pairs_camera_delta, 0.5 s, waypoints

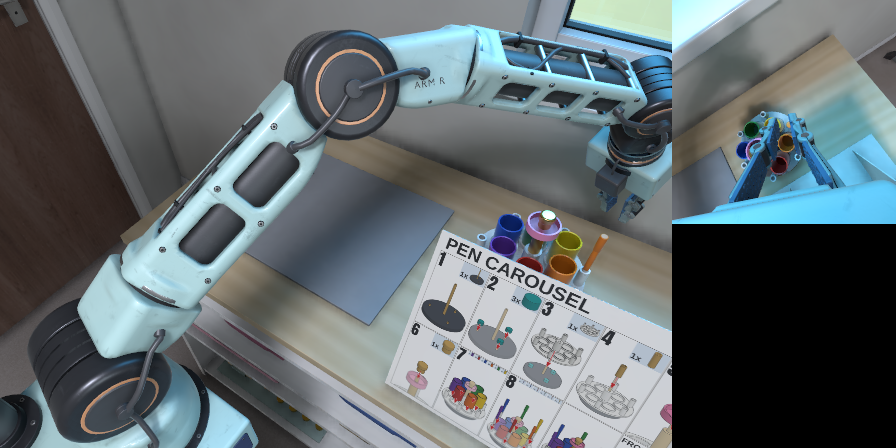R 448 -29 768, 37 39 84, 60 59 -54, 20. Base. Camera 822, -4 -67 -74

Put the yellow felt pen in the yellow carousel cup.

position x=-59 y=-78 z=-53 rotation rx=-0.3 ry=-2.9 rz=-3.9
